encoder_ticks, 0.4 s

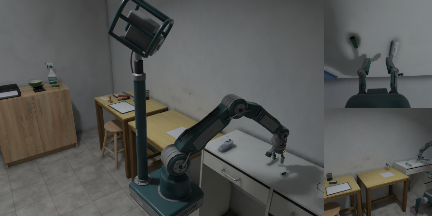R joints 20 46 81 7 40 158, 627 -208 56, 24 -1 -97, 5 100 0, 35. Base. Camera -619 -689 842, 59 72 -37, 77 -63 0
2279,2566,2973,2125,2505,3842,35,0,0,2048

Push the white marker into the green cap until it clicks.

2247,2503,3150,2481,2206,3526,35,0,0,2048
